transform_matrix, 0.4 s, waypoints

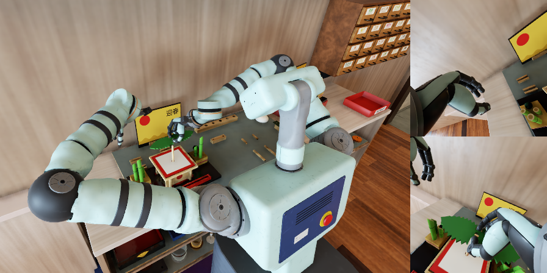R 461 148 1010, -4 46 -89, 100 1 -4, 9, tips 15 23 91, 15 52 92, 5 38 53. L 498 331 1054, 0 0 -100, -94 -34 0, 22, tips 13 -22 105, 20 -57 105, 5 -57 105. Base. Camera -179 444 1584, 65 -45 -62, -53 -84 5
right matrix: 0.006 0.999 -0.037 0.461 0.887 0.012 0.462 0.148 0.462 -0.035 -0.886 1.010; gripper: 0.009; thumb: 0.015 0.023 0.091; index: 0.015 0.052 0.092; middle: 0.005 0.038 0.053
left matrix: 0.343 -0.939 0.000 0.498 -0.939 -0.343 0.002 0.331 -0.002 -0.001 -1.000 1.054; gripper: 0.022; thumb: 0.013 -0.022 0.105; index: 0.020 -0.057 0.105; middle: 0.005 -0.057 0.105
base: 0.000 0.000 0.000

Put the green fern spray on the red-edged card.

right matrix: 0.004 0.999 -0.038 0.459 0.885 0.014 0.465 0.151 0.465 -0.035 -0.884 0.992; gripper: 0.006; thumb: 0.014 0.024 0.090; index: 0.015 0.049 0.091; middle: 0.005 0.038 0.055
left matrix: 0.343 -0.939 0.001 0.498 -0.939 -0.343 0.004 0.331 -0.003 -0.002 -1.000 1.054
